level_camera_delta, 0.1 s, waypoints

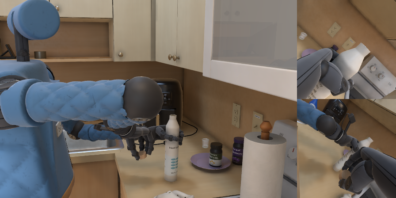R -29 392 951, 19 97 17, 52 -25 82, 24, tips 17 25 123, 25 64 125, 6 66 125, -14 59 121. L 121 375 1065, 72 14 -68, -69 1 -73, 17, tips 18 -27 122, 25 -65 123, 6 -56 122, -14 -64 119. Camera 570, 0 20 98, 100 0 0

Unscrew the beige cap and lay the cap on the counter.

R504571506489512514485t504530489i499484495m500489496r500501500 L499501500500501500485t501477493i500509498m500507498r500505499
